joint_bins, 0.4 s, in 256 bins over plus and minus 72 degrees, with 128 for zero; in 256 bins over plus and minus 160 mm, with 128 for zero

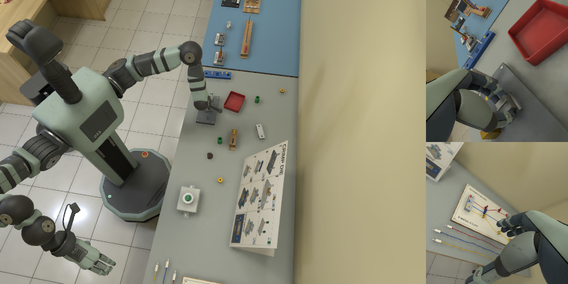R joints 164 57 43 105 71 -15 -47, 479 -343 386, 0 0 -100, 100 0 0, 81, tips 13 -10 103, 18 89 104, 3 90 105, -11 90 102. L joints 118 37 7 112 60 4 82, 321 467 35, -1 0 -100, 39 -92 -1, 19, tips 13 -22 104, 20 -54 105, 5 -54 104, -8 -36 47. Torso joints 754. Base. Camera 800 -204 1241, -26 37 -89, 83 55 -1

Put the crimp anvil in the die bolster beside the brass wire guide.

128 128 128 128 128 128 128 255 128 128 128 128 128 128 128 128 128 128 128 128 129 128 128 129 128 128 128 75 128 140 131 129 121 130 128 122 130 128 128 128 128 128 128 128
